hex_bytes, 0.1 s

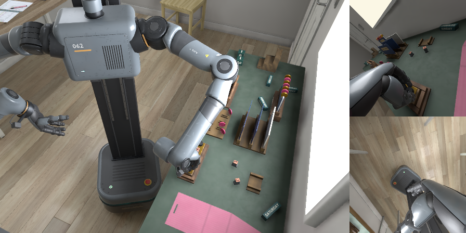R -426 795 668, 89 39 23, -43 89 14, 96, tips 17 -13 122, 29 106 123, 6 107 125, -18 107 121. L 79 950 573, 0 100 1, -84 0 -54, 15, tips 20 -31 123, 25 -62 124, 6 -64 125, -13 -41 58. Base. Camera 1009, 1 74 67, 100 -2 0

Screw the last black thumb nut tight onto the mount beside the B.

8008008008008008000008008008008008008008008008008008008007F7805801801802AB7FF3800800800800800800800800800800800800800800800
